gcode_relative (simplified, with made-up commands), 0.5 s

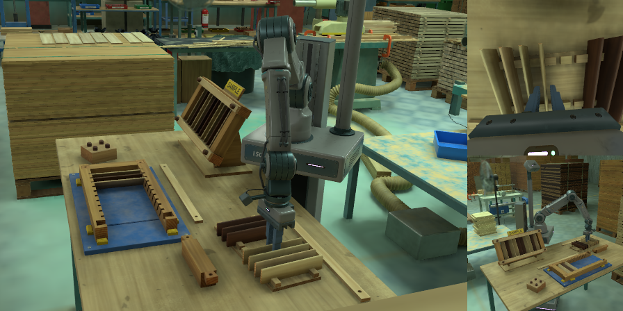R 556 141 49, 0 0 -100, -63 -78 0, 20. Base. Camera 1730 534 754, -86 -38 -35, -42 91 4

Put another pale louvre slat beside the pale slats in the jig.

G91 G1 X0.7 Y0.0 Z-2.3 A0.0 B0.0 C-0.2 S19.8
